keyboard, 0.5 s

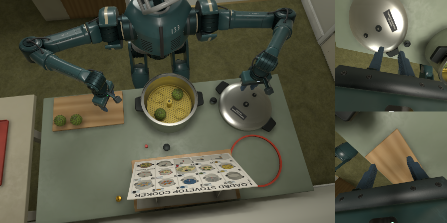R -264 1007 408, 1 100 0, -32 0 -95, 71. L 363 938 451, 0 100 0, -99 0 -13, 34. Base. Camera 1962, 1 94 34, 100 -1 0

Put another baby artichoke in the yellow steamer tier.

R> a131 f46 s30 e29
